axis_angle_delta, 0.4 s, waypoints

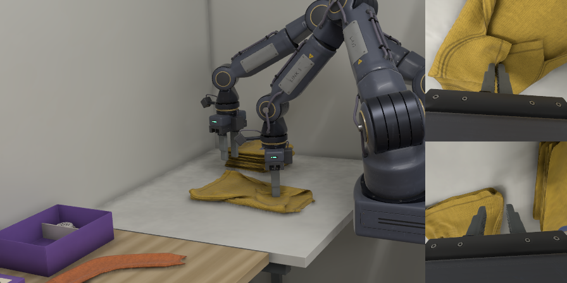R 616 -134 852, 0 0 -100, -22 -97 0, 34. L 416 -4 802, 0 0 -100, 40 -92 0, 4. Base. Camera -308 1589 1362, 48 -85 -23, -87 -48 -5

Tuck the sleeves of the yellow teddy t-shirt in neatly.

right position: 0.0 0.0 0.0
left position: -0.1 0.3 0.0; gripper: 0.5
